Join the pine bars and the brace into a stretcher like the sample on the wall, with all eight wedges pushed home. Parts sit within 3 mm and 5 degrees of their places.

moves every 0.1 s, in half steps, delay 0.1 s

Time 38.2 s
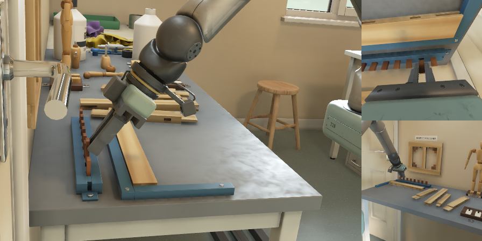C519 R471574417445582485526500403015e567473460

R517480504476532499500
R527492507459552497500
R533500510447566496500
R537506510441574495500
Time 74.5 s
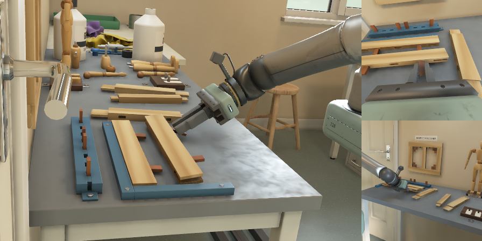C519 R507582469421557479474500597015e600508415

R502498500
hold
hold
hold
R496500500
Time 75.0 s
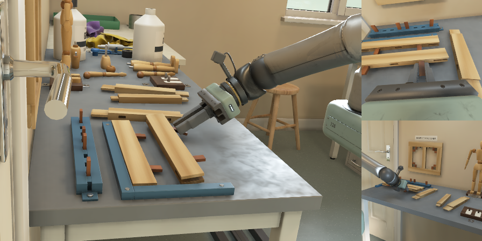C519 R507582469421557479474500597015e600507415

R494502499
R492504497
R490504497500502498500
R490504497501502492500
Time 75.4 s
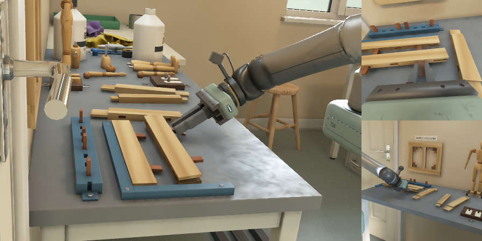C519 R506582469421557479474500597015e599508416

R494504497503500488500
R496502498504500485500
R498502500504500483500
R498502500504500481500
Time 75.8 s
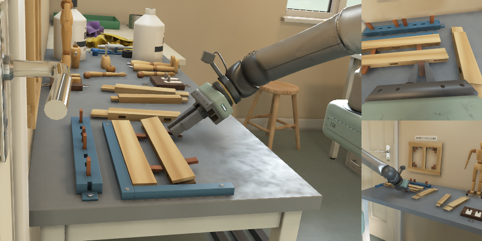C519 R504583468426564481475500597015e598503417

R498502500506500479500
R500502500506500481500
R500502500504500485500
R500500500503500490500
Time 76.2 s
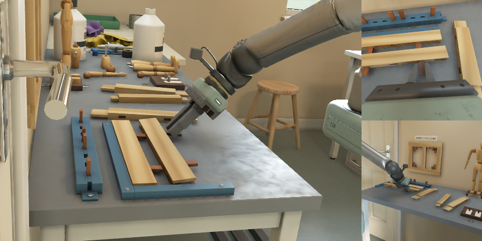C519 R504584468435574483475500597015e596495421

R500500500501500494500
hold
R500500500500500498500
hold
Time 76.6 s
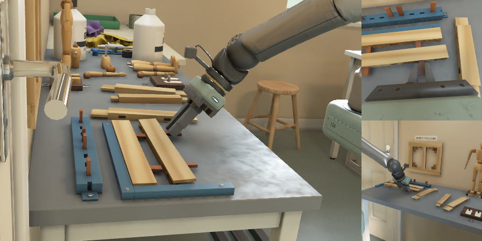C519 R504584468440578484475500597015e595492423

hold
R500502500
R500504500
R500504500
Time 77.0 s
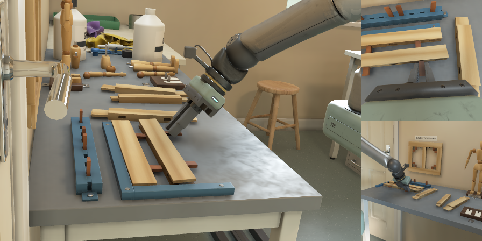C519 R504584468440579484475500597015e595492423

hold
R500502500
hold
hold
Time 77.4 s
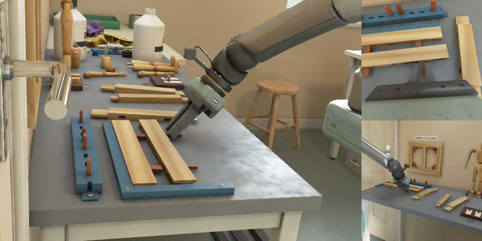C519 R504585468440579484475500597015e594493423

hold
R498500498
R496500498
R496500498
R494500499
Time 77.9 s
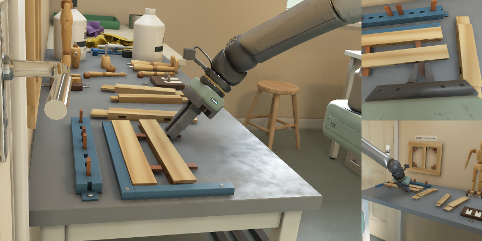C519 R503585468440579484475500597015e594493423

R494500499
R494500501
hold
hold
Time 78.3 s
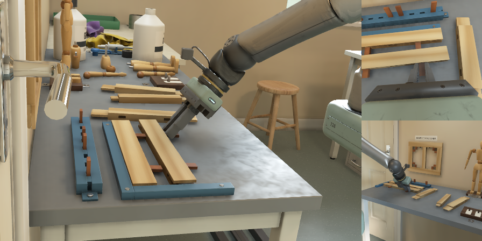C519 R502585468440579484475500597015e594493423

R498500498500500500510
R498500498500500500507
hold
hold
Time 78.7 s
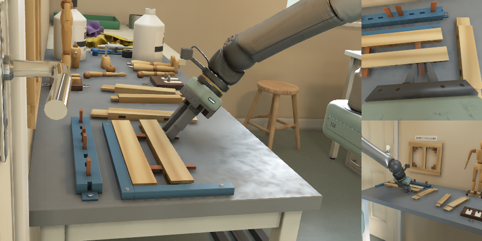C519 R502585468440579484475500597025e594493423

hold
R500500500500500502500
R502500502
R506500501499500506500
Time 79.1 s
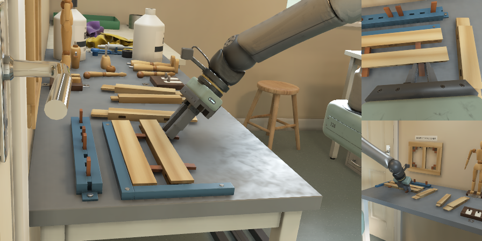C519 R502585468440578484475500597022e594493423

R510500503497498510500
R512502503495498513500
R513502505496498515500
R508500503497498512500
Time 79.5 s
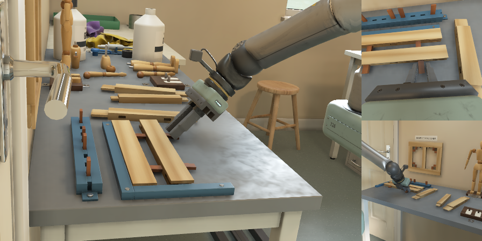C519 R504585469434573482474500596022e595496421

R504498504499498508500
R502500502
hold
hold
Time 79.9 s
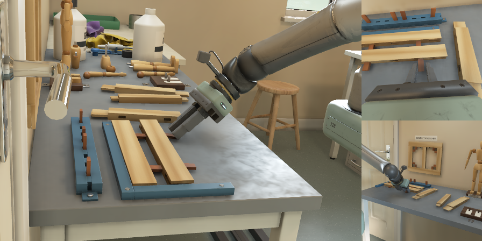C519 R505585469431569480472500596022e596499419

R500500500500500500478
hold
hold
hold
hold
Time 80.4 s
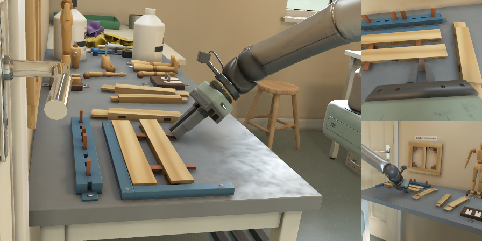C519 R505585469431569480472500596015e596499419

hold
R498498500500502496500
R498498498501502492500
R498498496503502490500
R496498496505502487500
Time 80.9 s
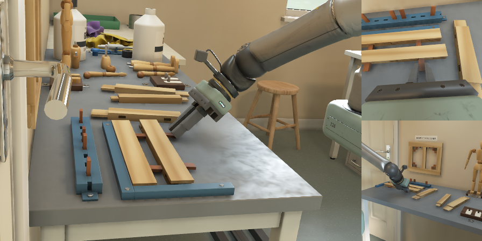C519 R505585469433572481473500596015e596497420

R490498497503500490500
R488498497501500494500e493492507
R490498497502500496500e496500502
R492498497
